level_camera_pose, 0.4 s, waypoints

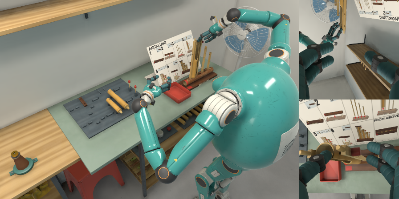R 321 632 1277, -53 77 34, 77 27 58, 54, tips 0 -36 146, 12 35 147, -12 35 147. L 51 666 915, 48 1 88, -88 0 48, 48, tips 0 33 145, 12 -32 147, -12 -32 146. Base. Camera 961, -1 66 75, 100 2 0
R580658569447577534577527558054t500500500i500500500m500500500 L513667479548501588412500548048t500500500i500500500m500500500 B500500500

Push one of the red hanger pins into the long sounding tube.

R579660570446577534577528558054 Li500499500m500499500 B500501500
